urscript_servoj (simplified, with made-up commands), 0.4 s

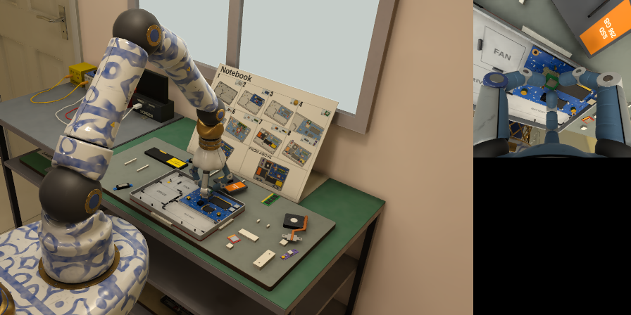R joints -14 35 -12 108 11 36 86, 507 35 46, 1 0 -100, -1 -100 0, 23, tips 0 -19 132, 17 9 133, -18 10 132. Torso joints 519. Base. Camera -360 -677 812, 70 50 -50, 61 -79 7
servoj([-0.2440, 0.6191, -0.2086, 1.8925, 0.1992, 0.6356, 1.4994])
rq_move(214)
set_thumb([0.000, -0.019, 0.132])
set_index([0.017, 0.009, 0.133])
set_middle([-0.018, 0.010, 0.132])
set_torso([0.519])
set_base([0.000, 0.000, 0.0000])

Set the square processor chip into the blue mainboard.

servoj([-0.2414, 0.6291, -0.1994, 1.8982, 0.2035, 0.6184, 1.4889])
rq_move(241)
set_thumb([0.000, -0.016, 0.131])
set_index([0.012, 0.007, 0.129])
set_middle([-0.013, 0.007, 0.129])
set_base([0.000, 0.000, -0.0001])
